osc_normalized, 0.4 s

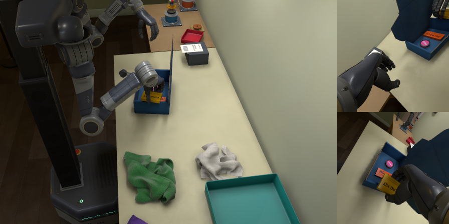R 351 -171 110, -1 -1 -100, 44 90 -1, 50, tips 15 13 124, 21 79 125, 4 78 125, -13 78 121, -28 75 109. L 426 245 151, -13 -16 -98, -78 62 0, 40, tips 15 -20 124, 21 -74 125, 4 -75 125, -12 -75 122, -28 -77 109. Base. Camera 140 -1222 1034, 19 70 -69, 96 -26 0

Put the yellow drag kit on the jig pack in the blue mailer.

[0.140, 0.390, 0.005, 0.000, 0.009, 0.189, 0.26, 0.000, 0.000, 0.000, 0.000, 0.000, 0.000, 0.000, 0.000, 0.000, 0.000, 0.000, 0.000, 0.000, 0.000, 0.000, 0.000, 0.000, 0.000, 0.000, 0.000, 0.000, 0.17, 0.000, 0.000, 0.000, 0.000, 0.000, 0.000, 0.000, 0.000, 0.000, 0.000, 0.000, 0.000, 0.000, 0.000, 0.000, 0.000, 0.000, 0.000]
